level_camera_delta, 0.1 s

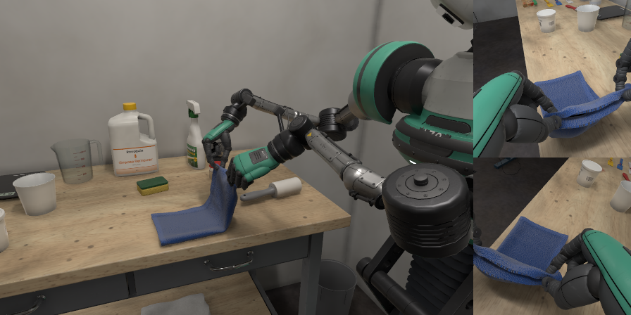R -50 327 853, 14 94 -32, -93 1 -37, 0, tips 15 41 122, 16 58 124, 7 45 63, -10 43 56, -22 42 51. L 2 329 743, -26 85 47, 93 8 37, 0, tips 15 -46 123, 15 -62 125, 7 -45 63, -10 -42 56, -22 -42 51. Camera 469, 0 33 94, 100 1 0

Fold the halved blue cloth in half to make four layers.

R458517488500500500500t506538476i509461476m500500500r500500500l500500500 L458516489502500505501t507459472i510543473m500500500r500500500l501500500
